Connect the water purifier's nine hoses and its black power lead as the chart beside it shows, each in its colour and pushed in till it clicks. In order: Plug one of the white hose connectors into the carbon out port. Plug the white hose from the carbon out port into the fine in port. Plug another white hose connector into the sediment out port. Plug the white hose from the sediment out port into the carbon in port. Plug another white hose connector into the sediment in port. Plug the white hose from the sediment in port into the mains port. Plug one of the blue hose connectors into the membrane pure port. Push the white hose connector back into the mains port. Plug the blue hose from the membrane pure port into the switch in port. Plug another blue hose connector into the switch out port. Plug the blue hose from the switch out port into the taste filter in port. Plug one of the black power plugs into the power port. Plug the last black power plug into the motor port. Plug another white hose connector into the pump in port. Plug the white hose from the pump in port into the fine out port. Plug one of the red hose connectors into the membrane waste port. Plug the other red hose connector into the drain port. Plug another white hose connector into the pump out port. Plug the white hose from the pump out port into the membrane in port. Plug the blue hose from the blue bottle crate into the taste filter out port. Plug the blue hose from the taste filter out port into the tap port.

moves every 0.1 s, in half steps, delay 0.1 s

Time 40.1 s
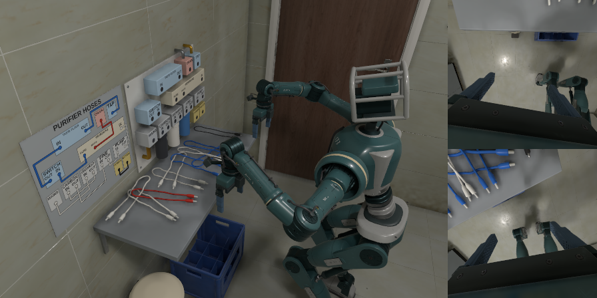C534 R550697585501600501557499582110e612662621 L512698467501600499557500582110e561675421

hold
E494510
E478535
E460564
E448582
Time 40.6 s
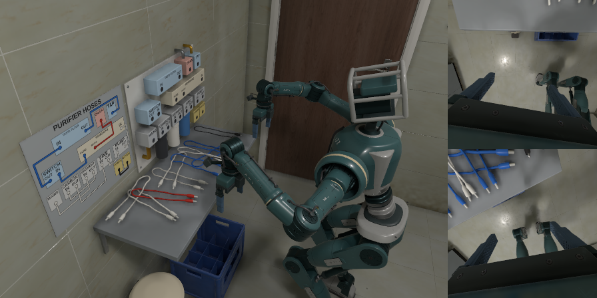C534 R550697585501600501557499582110e612662621 L512698467501600499557500582110e561675421

E450580
E465556
hold
hold
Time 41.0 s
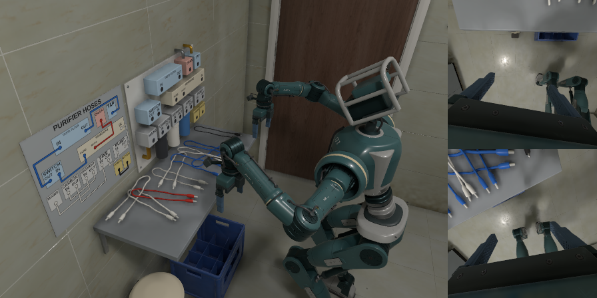C534 R550697585501600501557499582110e612662621 L512698467501600499557500582110e561675421

hold
hold
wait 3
R500494500e500494500 L500494500e500494500
R500480500e500480500 L500480500e500480500
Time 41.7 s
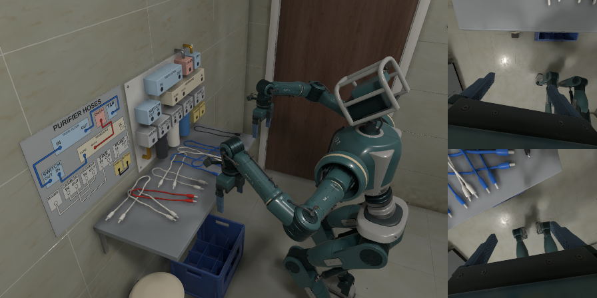C534 R550696585501600501557499582110e612661621 L512698467501600499557500582110e561675421

R500466500e500466500 L500466500e500466500
R500454500e500456500 L500454500e502452499
R500446500e500450497 L500446500e503440500
R500448500e500452497 L500448500e503442500
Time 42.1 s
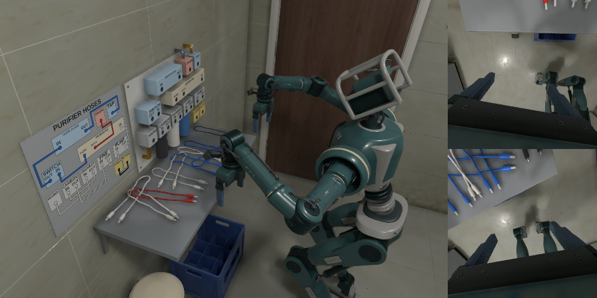C534 R550687585501600501557499582110e612652620 L512688467501600500557500582110e562665421

R500456500e499458498 L500454500e502452499
R500460500e500460500 L500460500e500460500
R500464500e500462500 L500464500e500466500
R500464500e500464500 L500464500e500464500
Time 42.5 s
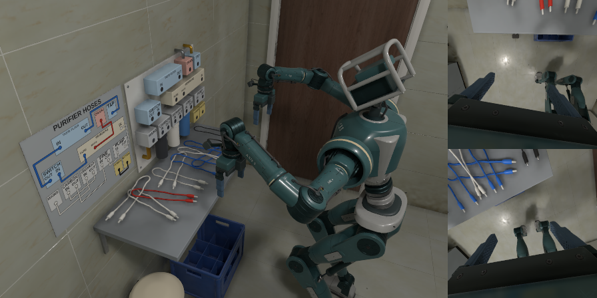C534 R550678585501600501557499582110e612644620 L512679467501600500557500582110e562655421

R500462500e500462500 L500464500e500462500
R500464500e500462500 L500464500e500464500
R500464500e500464500 L500464500e498466501
R500464500e500464500 L500464500e500464500
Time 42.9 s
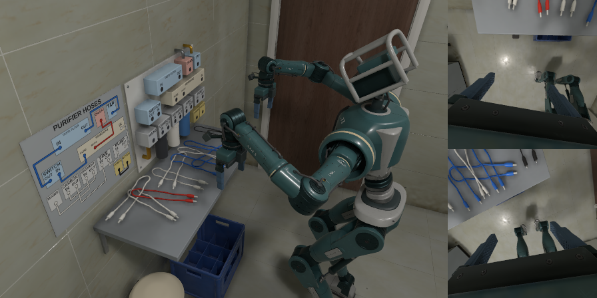C534 R550670585501600501557499582110e612636620 L512671467501600499557500582110e562647421

R500466500e498466501 L500468500e499468498
R500476500e501470504 L500476500e494484499
hold
hold
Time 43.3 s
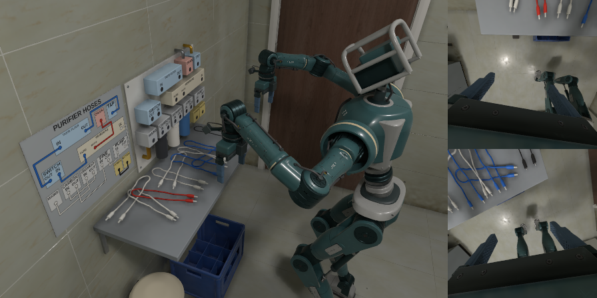C534 R550665585500600501557499582110e612630621 L512666467501600500557500582110e561643421

hold
hold
hold
hold
hold
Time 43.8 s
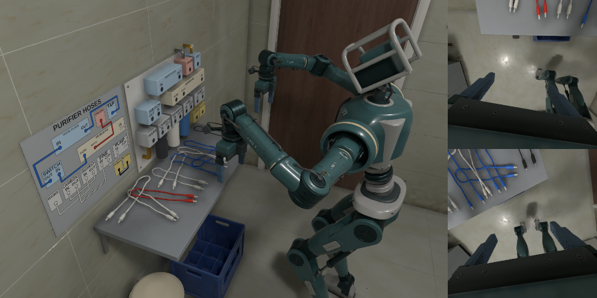C534 R550665585501600501557499582110e612630621 L512666467501600499557500582110e561643421

L501502502
L502506506
L503508508503498500500e500504500
L501510509e502510496
L504512512504500502500e499512498
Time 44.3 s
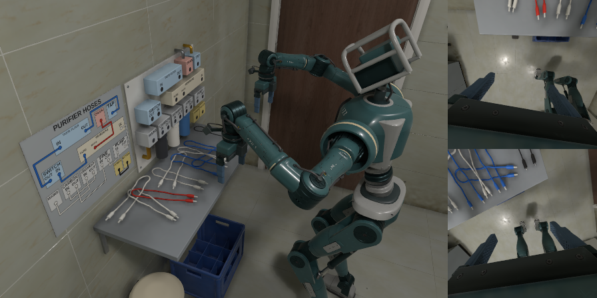C534 R550665585501600501557499582110e612630620 L513668469500600501557499582110e561645421

L504514517504500502500e499512498
L504516519504498502500e497510502
L506518523503498500500e496512501
L508520526506500501500e496514501
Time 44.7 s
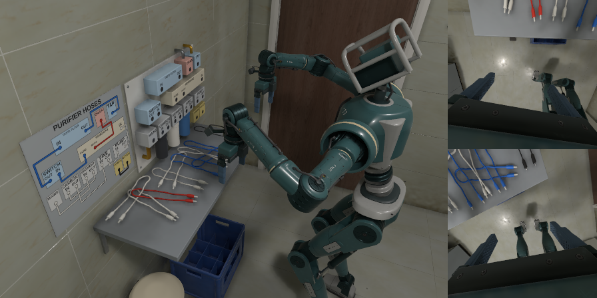C534 R550665585501600501557499582110e612630621 L513671472499600503556498583110e561646421

L507518531507502503500e494514502
L508518536506502501500e492516506
L510518542506502501500e490516507
L511516544505502504500e490514507
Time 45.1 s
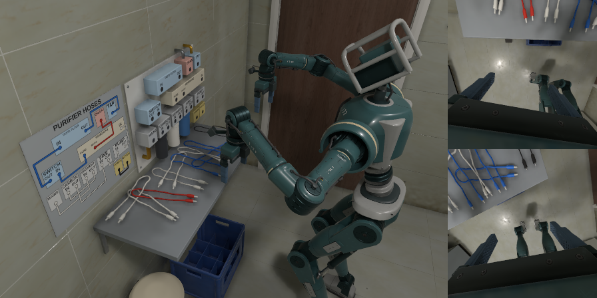C534 R550665585501600501557499582110e612630621 L516675480498600508557495582110e559650422

Re503498500 L513516547505504504500e488510511
Re502498499 L515514548505506504500e486506512
Re500500497 L517510552505506504500e485504513
L520508552505506504500e482502515
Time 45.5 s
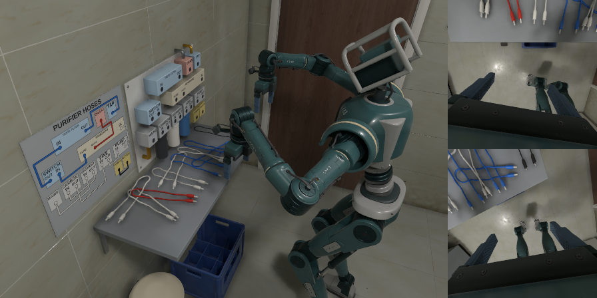C534 R550665585501600501557499582110e612629621 L518678489495599511560494580110e557652424

Re499500498 L519506548503506505500e485498513
L519506545503506505500e485496513
Re500502500 L519504541503506505500e486492512
L521506537501506504500e489492515
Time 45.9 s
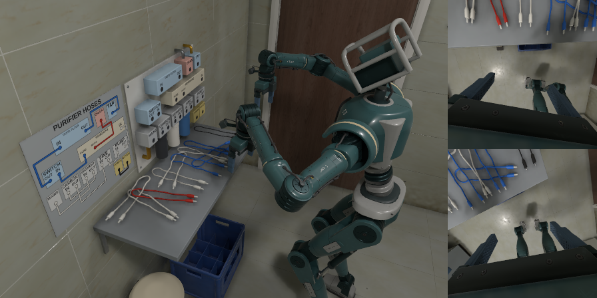C534 R550665585501600501557499582110e612629621 L523680500492599513564495577110e553652427

Re500502500 L520502532501506504500e489488512
L519502531501506504500e491488511
L517500525501504504500e494486512
L515502521500504503500e494484509
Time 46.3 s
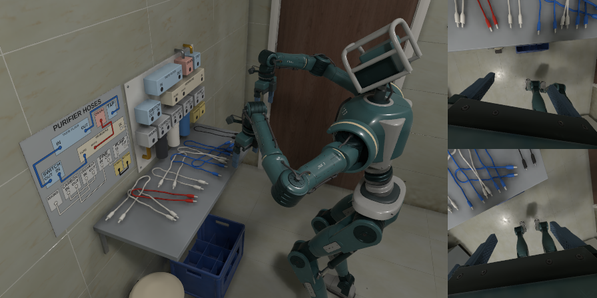C534 R550665585501600501557499582110e612629621 L527680506489598514567497574110e551649430

L514500517500504503500e495490506
L512500514500502503500e496488508
L510500510500502503500
L507500507500502503500
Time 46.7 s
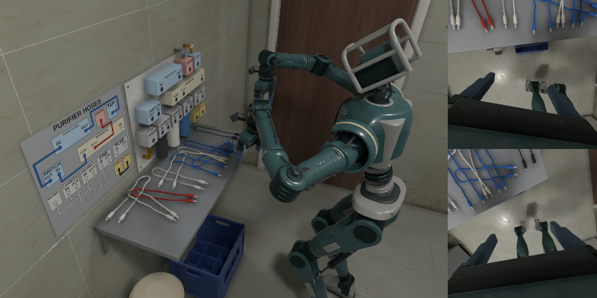C534 R550665585501600501557499582110e612629621 L529680510487598513568499573110e550647431

L506502505500500503500
hold
hold
hold
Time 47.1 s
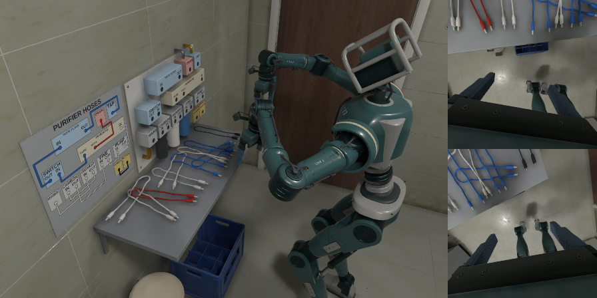C534 R550665585501600501557499582110e612629621 L530680510486598513568500573110e549646432

hold
R500500497497502500500
R499502491493504500500
R498502484487506502500
R498500477481510504500e509504513
R501498470473514504500e512502516
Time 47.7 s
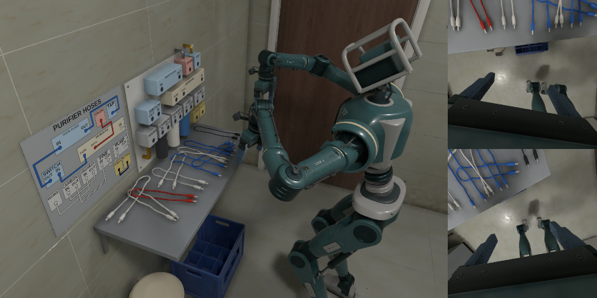C534 R550665583500600494560505580110e613631622 L530680510486598513568500573110e549646431

R501494463468518503500e513506518
R502490457461522500500e512512521
R502484450454526498500e517510525
R502474447449530494500e517512525
